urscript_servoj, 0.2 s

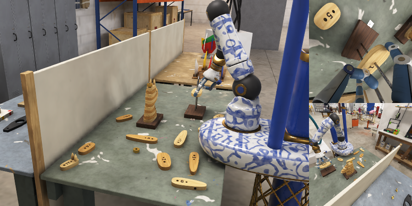R joints 26 29 -54 122 60 53 -121, 271 -353 126, 35 1 -94, 94 3 35, 98, tips 0 27 97, 66 34 149, -63 32 149. Torso joints 577. Base. Camera 105 1189 627, 26 -90 -35, -96 -29 3
servoj([0.4470, 0.5129, -0.9441, 2.1335, 1.0435, 0.9172, -2.1039])
rq_move(79)
set_thumb([0.000, 0.027, 0.097])
set_index([0.066, 0.034, 0.149])
set_middle([-0.063, 0.032, 0.149])
set_torso([0.577])
set_base([0.000, 0.000, 0.0000])

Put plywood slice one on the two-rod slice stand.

servoj([0.5336, 0.6024, -0.8388, 2.1601, 1.1839, 0.8572, -2.2410])
rq_move(106)
set_index([0.052, 0.032, 0.151])
set_middle([-0.049, 0.030, 0.152])
set_base([0.000, 0.000, -0.0002])
